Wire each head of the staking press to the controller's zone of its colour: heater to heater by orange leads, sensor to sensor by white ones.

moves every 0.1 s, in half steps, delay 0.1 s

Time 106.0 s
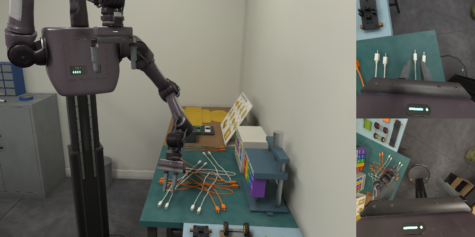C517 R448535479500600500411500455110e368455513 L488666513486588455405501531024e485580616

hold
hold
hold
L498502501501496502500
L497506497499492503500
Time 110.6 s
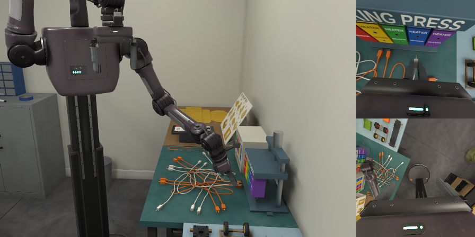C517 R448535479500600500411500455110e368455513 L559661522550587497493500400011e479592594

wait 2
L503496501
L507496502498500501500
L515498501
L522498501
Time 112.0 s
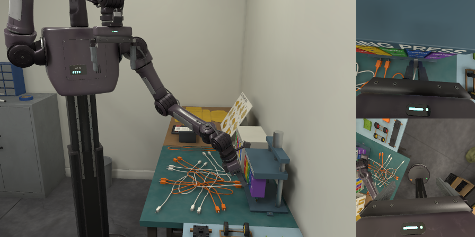C517 R447535479500600500411500455110e368455513 L569661521549587497493500400011e483590588

hold
hold
L508498499
L513498500
L513498500
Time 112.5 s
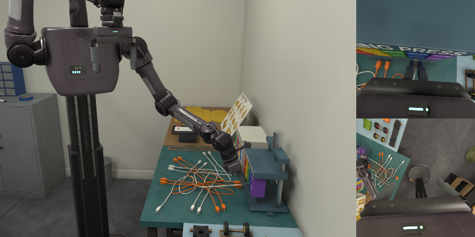C517 R447535479500600500411500455110e369455513 L570661521549587497493500400011e484590587

L513498500
L516498498
L519498499
L521498499
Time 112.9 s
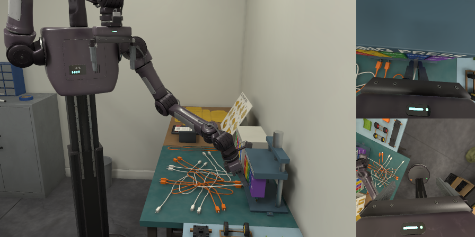C517 R447534479500600500411500455110e369455513 L570661521548588497493500400011e484590586

hold
hold
L515498499
L508498499
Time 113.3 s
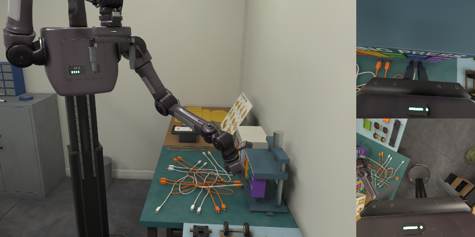C517 R447535479500600500411500455110e369455513 L570661521548588497493500400011e484590586

L500498500
L496498501
L496498499
hold
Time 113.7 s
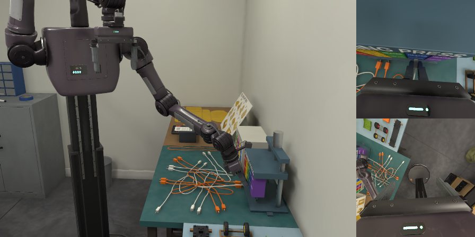C517 R448535479500600500411500455110e369455513 L570661521549587496493500400011e483590588

hold
hold
L496498501500500500513
hold
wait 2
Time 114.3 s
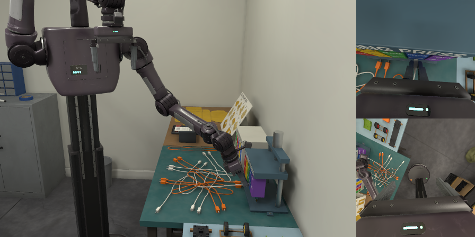C517 R448535479500600500411500455110e368455513 L570661521549587496493500400011e483590588

hold
hold
L496496501
L492490501
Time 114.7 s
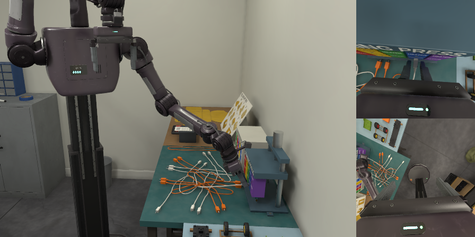C517 R448535479500600500411500455110e368455513 L570661521549587496493500400024e483590588

L484482502
L460468502500504500500
L434460501500510500500
L407468496500524500500
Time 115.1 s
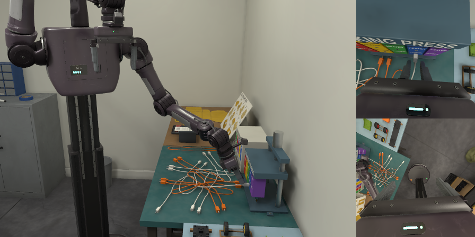C517 R448535479500600500411500455110e368455513 L564656521549587495491500400024e481591592

L390484489500542500500e459502564
L381502482500560500500
L377514479500572500500
L374520476501578502500
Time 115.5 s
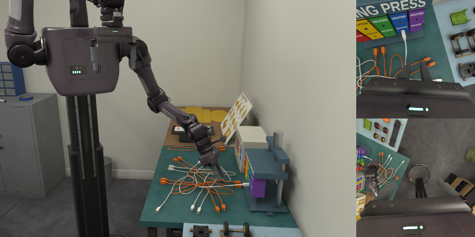C517 R447535479500600500411500455110e368455513 L537654518543587475450500413024e470591610

L375518473501580502500
L373518474501580502500e509480535
L374520476501580502500
L377520477501580502500
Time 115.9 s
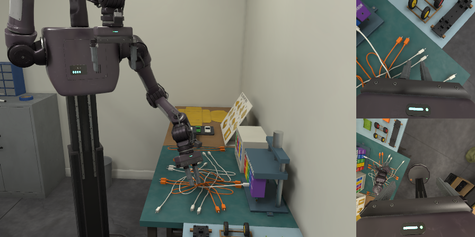C517 R448535479500600500411500455110e369455513 L513658514524588458413500450024e469588617

L382518475500580500500
L395518475502580499500
L411518477503576501500
L434516482501562502500
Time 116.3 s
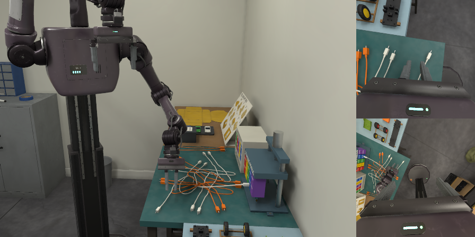C517 R448535479500600500411500455110e369455513 L487663508493588453401500515024e478586615

L455516487500544500500
L472512493500526500500
L487506498
L496500499500502500500
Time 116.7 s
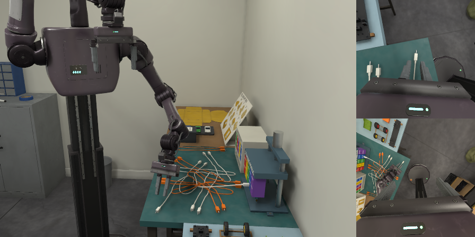C517 R448535479500600500411500455110e368455513 L480665506483588456407500536024e480586611

hold
L498498501500500500500
hold
hold
hold
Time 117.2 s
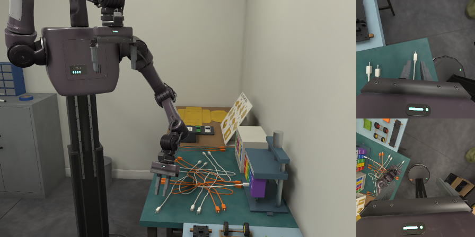C517 R448535479500600500411500455110e368455513 L480665506483588456407500536024e481586610

hold
L497504499
L497510497498500501500
L494524489
L491538482498500501500
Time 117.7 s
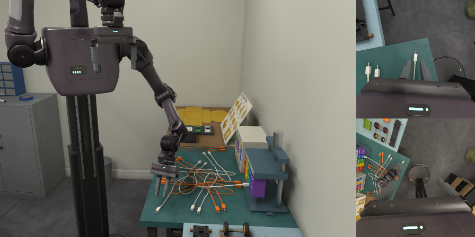C517 R448535479500600500411500455110e368455513 L480667506482588456407500536024e480587609

L490544478
L491542480
L493528488
L493514494
